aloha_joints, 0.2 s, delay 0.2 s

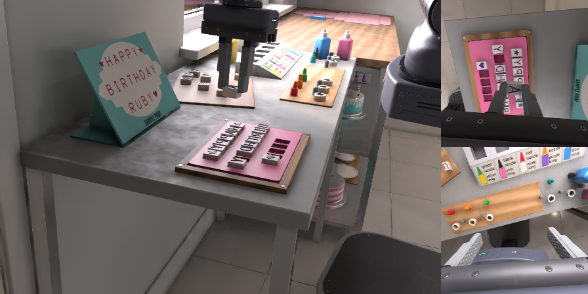R joints -27 13 4 105 -19 73 38, 365 -95 270, 0 0 -100, 0 -100 0, 110. L joints 21 24 -35 91 -3 49 40, 339 570 124, 0 8 -100, 100 1 0, 25. Torso joints 491. Camera 16 1236 322, 42 -82 -39, -88 -48 6
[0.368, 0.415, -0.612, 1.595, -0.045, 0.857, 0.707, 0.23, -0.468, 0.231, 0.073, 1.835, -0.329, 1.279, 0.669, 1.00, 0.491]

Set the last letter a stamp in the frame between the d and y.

[0.553, 0.538, -0.595, 1.602, 0.085, 0.708, 0.670, 0.14, -0.468, 0.231, 0.073, 1.835, -0.329, 1.279, 0.669, 1.00, 0.491]
